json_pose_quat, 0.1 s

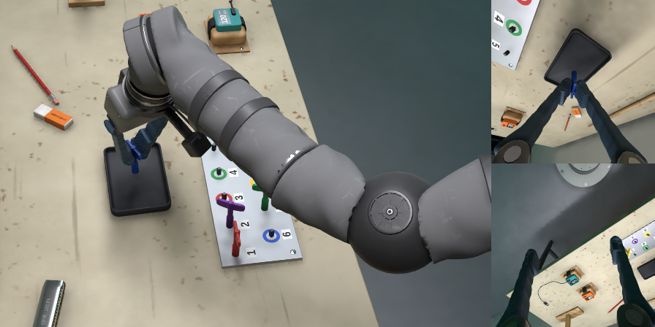R 400 -235 1036, 0 0 -100, 15 99 0, 124. L 709 53 865, 24 -24 -94, 71 70 0, 6. Camera 471 837 1678, 7 -69 -72, -99 -15 5
{"right": {"position": [0.400, -0.235, 1.036], "rotation": [0.002, -0.076, -0.997, 0.000], "gripper": 0.124}, "left": {"position": [0.709, 0.053, 0.865], "rotation": [0.162, 0.382, 0.908, -0.066], "gripper": 0.006}}

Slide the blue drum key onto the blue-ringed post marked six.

{"left": {"position": [0.684, 0.061, 0.910], "rotation": [0.161, 0.376, 0.910, -0.065], "gripper": 0.000}}
